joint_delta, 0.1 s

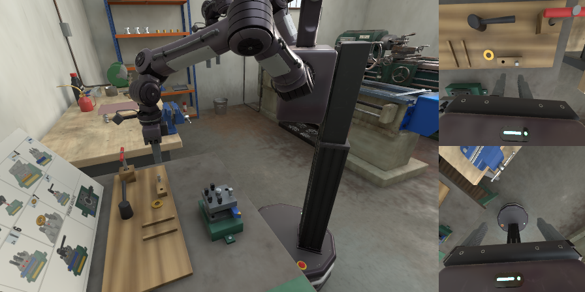R joints 156 3 -124 83 -77 68 157, 444 -20 358, 0 0 -100, 0 -100 0, 110. L joints -25 127 10 93 -68 32 -35, 456 477 135, -1 0 -100, 56 -83 0, 26. Torso joints 692. Base. Camera 60 961 481, 31 -83 -47, -94 -34 -3

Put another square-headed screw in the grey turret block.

R500500502501500500502500 L434497529481536481577500 B500500500
